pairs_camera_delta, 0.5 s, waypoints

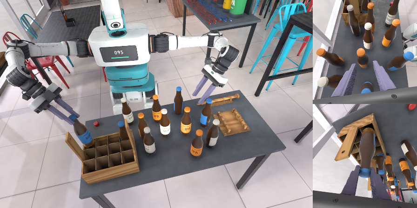R -372 67 798, 61 66 45, 31 -71 63, 29. L 218 -34 928, -43 74 52, -40 -67 63, 48. Base. Camera 936, -7 -68 -73

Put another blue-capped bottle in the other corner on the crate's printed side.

R: position x=+0 y=-1 z=-1 rotation rx=+0.0 ry=+0.1 rz=+0.0 grip=-10 | L: position x=+64 y=-9 z=+20 rotation rx=-1.3 ry=+6.1 rz=+10.3 | base forward=+0 left=+0 turn_left=+0.0
